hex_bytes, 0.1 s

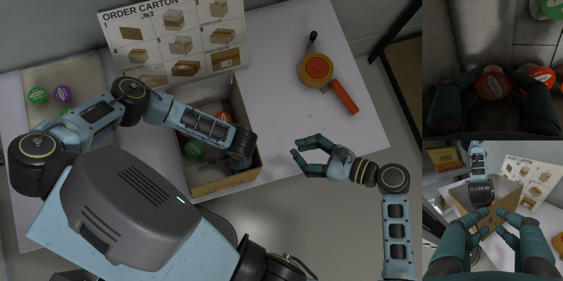R 217 960 229, -81 41 41, 45 0 89, 10, tips 19 -13 132, 19 13 131, -19 13 131, -19 -13 131. L 78 1212 255, 0 100 0, -27 0 96, 31, tips 18 24 130, 19 -23 130, -19 -22 130, -19 23 130. Base. Camera 1250, 0 97 26, 100 0 0

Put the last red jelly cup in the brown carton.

800800800800800800E96800800800800800800800800800800800800806802806800800800DB88008008008008008008008137F68007F37FF800800800
